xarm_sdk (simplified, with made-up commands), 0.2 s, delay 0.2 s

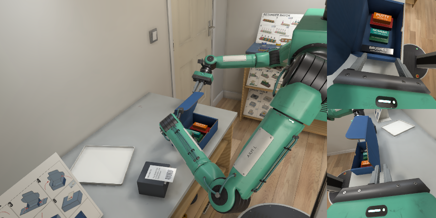R 619 -191 987, 4 85 -52, 100 -2 5, 12. L 520 120 898, -1 -61 -79, -100 2 0, 85. Base. Camera 59 956 1649, 49 -71 -52, -85 -53 -7
right.set_servo_cartesian([619.0, -190.7, 986.8, 175.0, -58.6, 93.4])
right.set_gripper_position(91)
left.set_servo_cartesian([519.5, 120.2, 898.5, -179.7, -37.4, -91.3])
left.set_gripper_position(658)
base.move(0.0, 0.0, 0.0)

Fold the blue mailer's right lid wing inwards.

right.set_servo_cartesian([621.8, -158.7, 969.4, 178.6, -58.0, 89.5])
left.set_servo_cartesian([518.8, 120.4, 885.3, -179.4, -36.0, -91.2])
